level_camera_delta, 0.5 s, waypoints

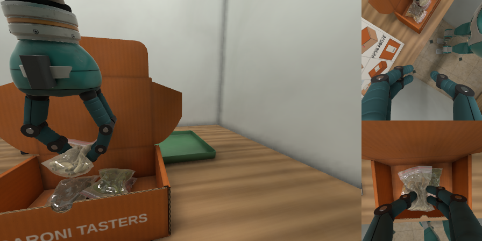R -155 87 210, -4 98 21, 97 -1 24, 18, tips 0 -18 145, 12 17 147, -12 17 146. L -366 -104 -21, 13 98 12, 70 -1 -72, 34, tips 0 26 146, 12 -25 147, -12 -25 147. Base. Head -44 11. Camera 205, 0 20 98, 100 0 0

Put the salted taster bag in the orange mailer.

R495555503500500501498t500501499i500499500m500499500 L500500500500500500501t500500500i500500500m500500500 B500499500 E500500
